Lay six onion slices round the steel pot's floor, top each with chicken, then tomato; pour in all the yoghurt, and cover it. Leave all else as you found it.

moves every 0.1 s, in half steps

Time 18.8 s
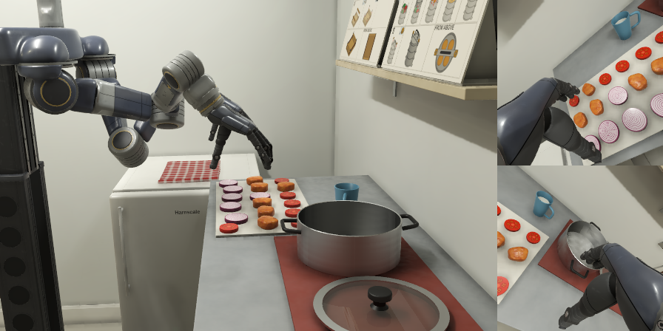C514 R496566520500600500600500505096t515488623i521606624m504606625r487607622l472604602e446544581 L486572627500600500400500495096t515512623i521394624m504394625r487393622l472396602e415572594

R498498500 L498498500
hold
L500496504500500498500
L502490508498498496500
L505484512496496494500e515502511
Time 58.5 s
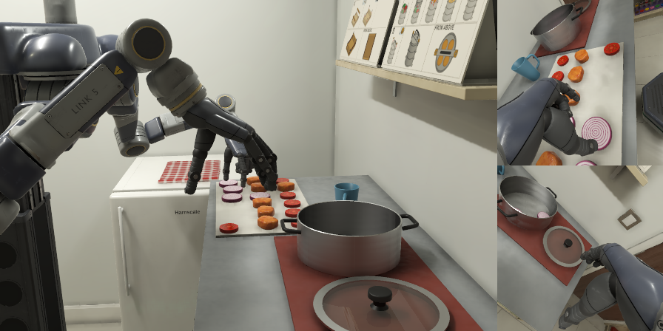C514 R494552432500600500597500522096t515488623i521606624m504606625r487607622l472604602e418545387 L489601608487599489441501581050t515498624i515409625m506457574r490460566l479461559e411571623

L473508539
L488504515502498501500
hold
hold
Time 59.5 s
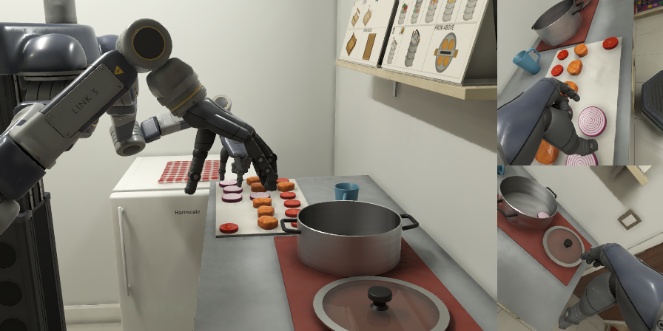C514 R494552432500600500597500522096t515488623i521606624m504606625r487607622l472604602e418545387 L486602613487599490439500579050t515498624i515409625m506457574r490460566l479461559e408570623

hold
hold
L499518496
L503536490t500495500i500504500
L502542492i500505500
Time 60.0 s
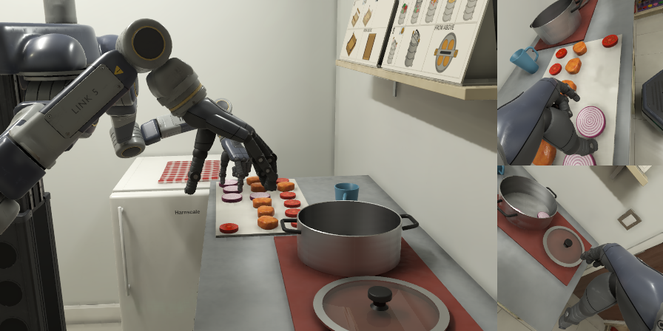C514 R494552432500600500597500522096t515488623i521606624m504606625r487607622l472604602e418545387 L486606612487599490439500579049t515497624i515410625m506457574r490460566l479461559e408572622

L502540494t500495500i500505500
L501534498500500500500t500495500i500505500
L498522499t500495500i500505500
L498510501500500500500i500505500
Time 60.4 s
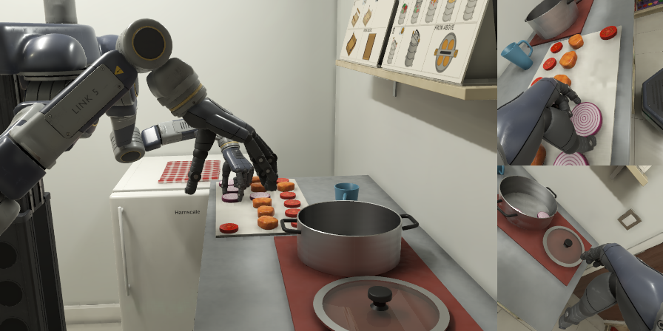C514 R494552432500600500597500522096t515488623i521606624m504606625r487607622l472604602e418545387 L487614612486599489439500579040t515492624i515416625m506457574r490460566l479461559e408575619

Lt500499500i500501500
Lt500496500i500505500m500500498r500500499l500499499
L498500499m500500497r500500497l501500498
Lt500495500i500506500m500500497l501500497
Lt500494500m500500497r500500497l501500497
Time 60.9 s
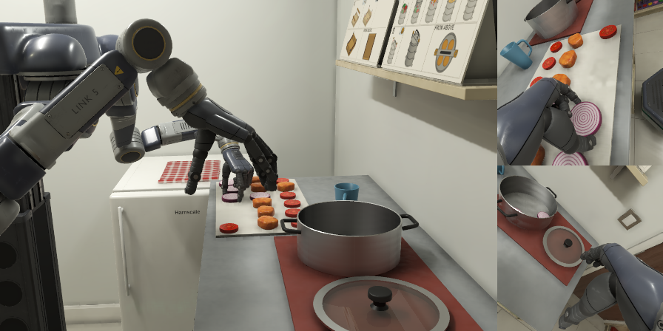C514 R494552432500600500597500522096t515488623i521606624m504606625r487607622l472604602e418545387 L487614612486598489439500579039t515491624i515417625m506457571r490460564l479461557e408575619

Lm500500497r500500497
Li501505500m500500497r500499498l500499498
hold
hold
L498492499m500499499r499499499
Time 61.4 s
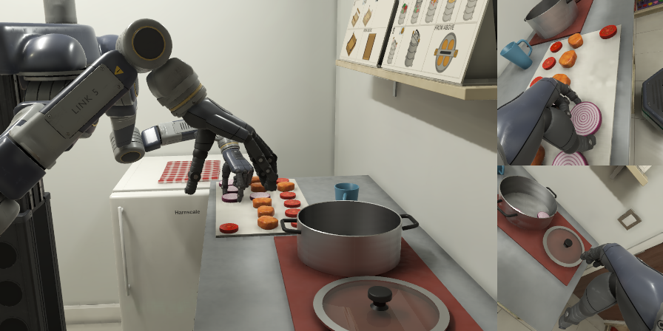C514 R494552432500600500597500522096t515488623i521606624m504606625r487607622l472604602e418545387 L487614612486598489439500579038t515490624i515417625m506457568r490459561l479460555e408575619

L498482499
L501460496e502484515
L507444487e508478518
L522444462500496500500e519484513
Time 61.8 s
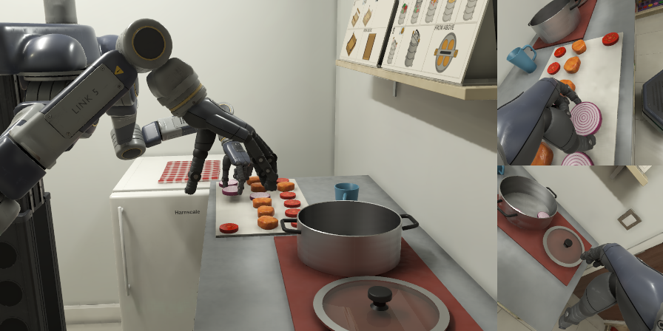C514 R494552432500600500597500522096t515488623i521606624m504606625r487607622l472604602e418545387 L487608611486599490439500579039t515490624i515417625m506456567r490459560l479460555e409572622

L539454436500494500500e531494508
L550464420498494499500e544498505
L553472415498494499500e551500503
L553476415500492500500e555498502
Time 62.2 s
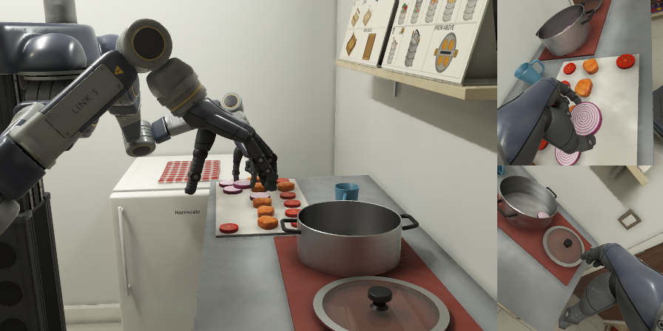C514 R494552432500600500597500522096t515488623i521606624m504606625r487607622l472604602e418545387 L496599597487598489436500577039t515490624i515417625m506456567r490459560l479460555e417571623

L553476415500492500500e560494501
L553476415501494498500e565490498
L553476415501494498500e569488495
L553476415498492499500e572486492
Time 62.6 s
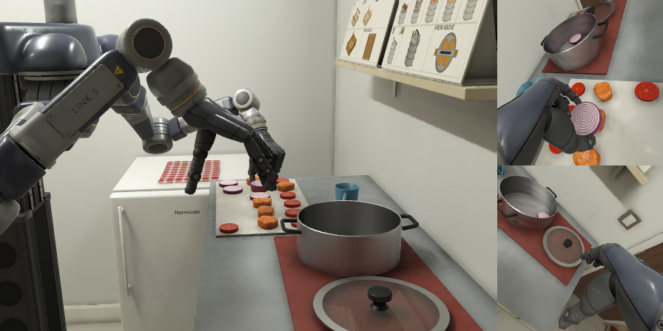C514 R494552432500600500597500522096t515488623i521606624m504606625r487607622l472604602e418545387 L510593576487598489431499573039t515490624i515417625m506456567r490459560l479460555e432569623

L555476415498492499500
L555476415501492498500
L553476415501492498500
L550478412499492498500t502495500
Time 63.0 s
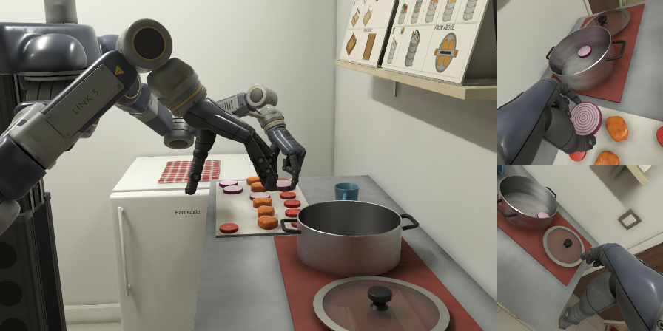C514 R494552432500600500597500522096t515488623i521606624m504606625r487607622l472604602e418545387 L523588557488598488427499569039t515490624i515417625m506456567r490459560l479460555e449565619

L548482409498492499500e575474466
L543490408500492500500e572474461
L539494407501492498500e568480454
L533498403499490498500e561484448
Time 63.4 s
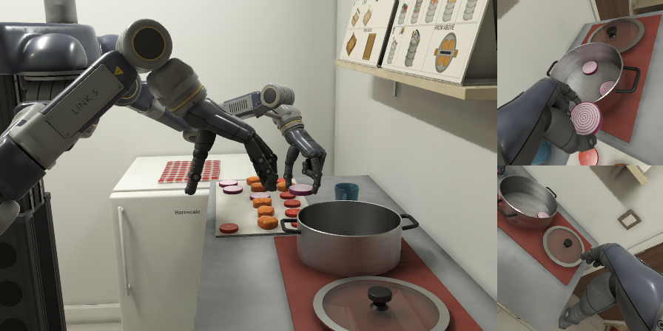C514 R494552432500600500597500522096t515488623i521606624m504606625r487607622l472604602e418545387 L534586537488598487423499564039t516490624i515417625m506456567r490459560l479460555e465560611

L532500401499490498500
L529502402501490498500
L529502402500490500500
L531502405500490500500t499495500i500505500e550478426
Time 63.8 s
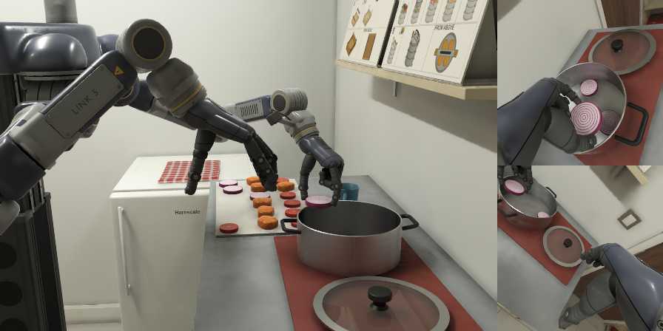C514 R494552432500600500597500522096t515488623i521606624m504606625r487607622l472604602e418545387 L541586515489598486419499558039t516490624i515417625m506456567r490459560l479460555e478556597

L530502409499490498500e543476429
L523500427499492498500
L515500450
L506498477
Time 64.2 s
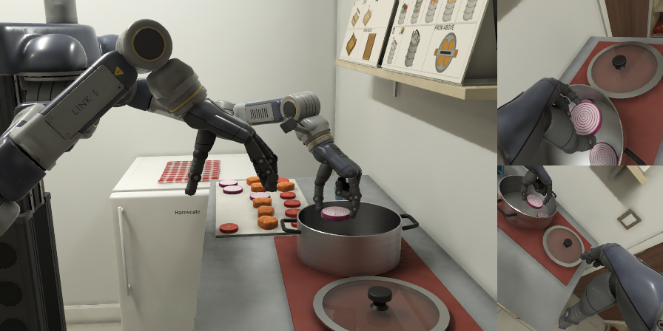C514 R494552432500600500597500522096t515488623i521606624m504606625r487607622l472604602e418545387 L547587498490598485416500554039t515490624i515417625m506456567r490459560l479460555e485552583

hold
hold
L497500503
L498500501500498500500
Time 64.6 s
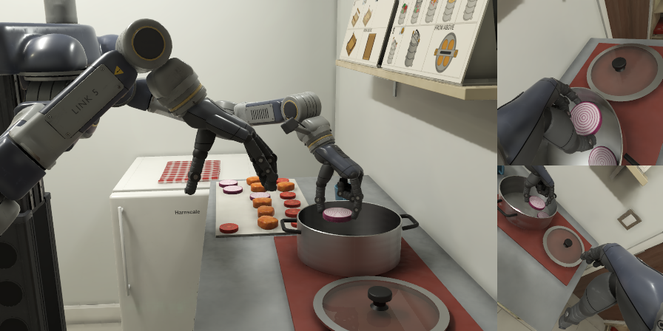C514 R494552432500600500597500522096t515488623i521606624m504606625r487607622l472604602e418545387 L547587497491598485416500554039t515490624i515417625m506456567r490459560l479460555e485552583

hold
L496512499
L496534499
L493560496
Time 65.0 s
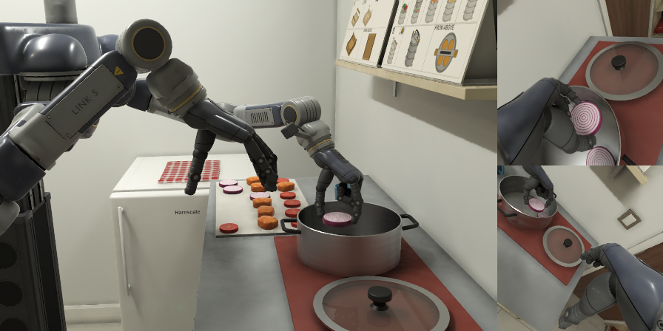C514 R494552432500600500597500522096t515488623i521606624m504606625r487607622l472604602e418545387 L547590497490598485415500553039t515490624i515417625m506456567r490459560l479460555e485554582

L492580492
L492584490e487532488
L492572492
L495552497
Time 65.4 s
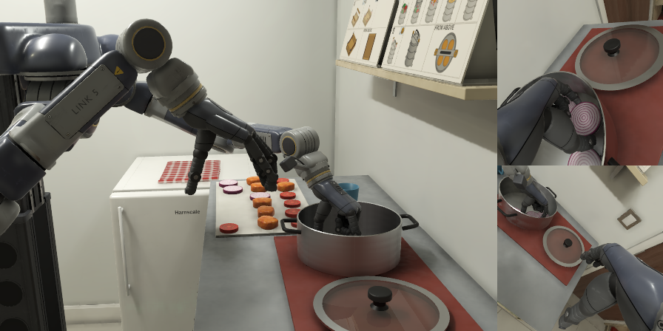C514 R494552432500600500597500522096t515488623i521606624m504606625r487607622l472604602e418545387 L546608495490598485415500553039t515490624i515417625m506456567r490459560l479460555e482561580

L496534501
L498518501t500498500i500503500
Lt500499500i500500501
Lt500502500i500498500
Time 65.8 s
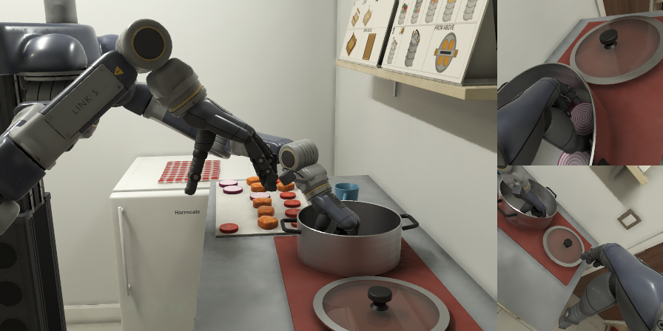C514 R494552432500600500597500522096t515488623i521606624m504606625r487607622l472604602e418545387 L546613494491598485415500553040t515491624i515416626m506456567r490459560l479460555e480563579

L498498501t500503500i500497500
Lt500504500i500497499
Li500497500
Lm500501504r500500502l500500502
Lm500501505r500500503
